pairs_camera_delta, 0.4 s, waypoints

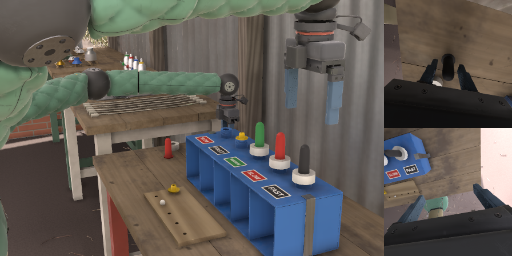R 210 -34 821, 2 96 29, 37 26 -89, 110. L 141 33 1829, 2 96 29, 37 27 -89, 46. Base. Camera 611, -2 -96 -29

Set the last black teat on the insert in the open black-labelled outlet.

R: position x=+0 y=+0 z=+0 | L: position x=+0 y=+24 z=+7 | base forward=+0 left=+0 turn_left=+0.0
